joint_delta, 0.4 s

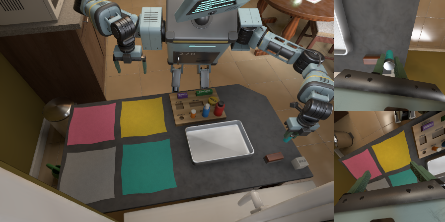R joints 22 120 37 125 -53 90 -132, 370 -319 312, 0 0 -100, 0 100 0, 110. L joints 115 57 -77 80 84 -94 24, 585 427 117, 1 1 -100, -2 100 1, 25. Torso joints 296. Base. Camera 1035 -124 925, -58 -3 -81, -4 100 -1

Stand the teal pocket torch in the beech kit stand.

R501500501499501501500500 L520463482574518489613497 T499 B500500500
